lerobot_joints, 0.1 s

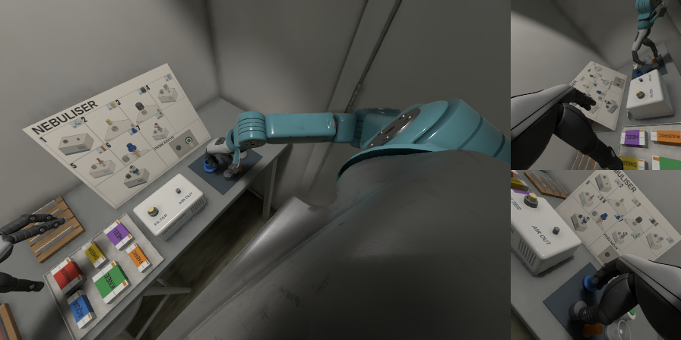R joints 23 57 -40 122 31 -63 40, 433 -253 87, 0 0 -100, 97 22 0, 45, tips 15 17 125, 23 77 126, 7 77 125. L joints 37 59 -43 122 65 -41 0, 457 161 197, 22 -26 -94, -61 71 -34, 96, tips 15 12 123, 21 -106 124, 4 -106 125. Torso joints 351. Base. Camera 102 -53 596, 39 -42 -82, -73 -68 0
{"right_j1.pos": 23.5, "right_j2.pos": 56.9, "right_j3.pos": -40.0, "right_j4.pos": 122.2, "right_j5.pos": 31.0, "right_j6.pos": -62.8, "right_j7.pos": 40.3, "right_grip.pos": 47, "right_thumb_x.pos": 15.1, "right_thumb_y.pos": 16.8, "right_thumb_z.pos": 124.7, "right_index_x.pos": 23.4, "right_index_y.pos": 77.1, "right_index_z.pos": 125.6, "right_middle_x.pos": 6.6, "right_middle_y.pos": 77.2, "right_middle_z.pos": 125.4, "left_j1.pos": 37.2, "left_j2.pos": 59.4, "left_j3.pos": -42.7, "left_j4.pos": 122.5, "left_j5.pos": 64.6, "left_j6.pos": -41.0, "left_j7.pos": 0.4, "left_grip.pos": 100, "left_thumb_x.pos": 15.2, "left_thumb_y.pos": 12.0, "left_thumb_z.pos": 123.1, "left_index_x.pos": 21.2, "left_index_y.pos": -105.6, "left_index_z.pos": 124.2, "left_middle_x.pos": 4.1, "left_middle_y.pos": -106.2, "left_middle_z.pos": 125.3, "t1.pos": 350.8, "forward.pos": 0.0, "left.pos": 0.0, "turn_left.pos": 0.0}

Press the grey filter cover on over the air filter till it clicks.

{"right_j1.pos": 22.0, "right_j2.pos": 59.1, "right_j3.pos": -39.2, "right_j4.pos": 121.2, "right_j5.pos": 32.2, "right_j6.pos": -59.7, "right_j7.pos": 39.5, "right_grip.pos": 48, "right_thumb_x.pos": 15.2, "right_thumb_y.pos": 16.6, "right_thumb_z.pos": 124.8, "right_index_x.pos": 23.4, "right_index_y.pos": 77.2, "right_index_z.pos": 125.6, "right_middle_x.pos": 6.5, "right_middle_y.pos": 77.7, "right_middle_z.pos": 125.5, "left_j1.pos": 37.3, "left_j2.pos": 59.4, "left_j3.pos": -42.7, "left_j4.pos": 122.4, "left_j5.pos": 64.6, "left_j6.pos": -41.0, "left_j7.pos": 0.3, "left_grip.pos": 100, "left_thumb_x.pos": 15.1, "left_thumb_y.pos": 11.9, "left_thumb_z.pos": 123.1, "left_index_x.pos": 21.2, "left_index_y.pos": -105.6, "left_index_z.pos": 124.3, "left_middle_x.pos": 4.1, "left_middle_y.pos": -106.1, "left_middle_z.pos": 125.3, "t1.pos": 350.8, "forward.pos": 0.1, "left.pos": 0.0, "turn_left.pos": 0.0}
